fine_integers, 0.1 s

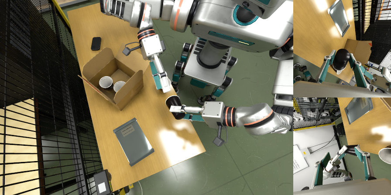R 643 -204 248, 59 59 -55, -41 -36 -83, 94. L 687 -108 160, 7 -78 -62, -2 -62 79, 51. Camera 881 -150 721, -34 -18 -92, -41 91 -3
64269,-20380,24783,-20030,8731,-4312,9427,68676,-10813,16013,22363,171,900,5106

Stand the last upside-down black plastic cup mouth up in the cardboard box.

64278,-20371,24769,-20026,8729,-4308,9426,68914,-11136,16613,21824,2107,-603,5053
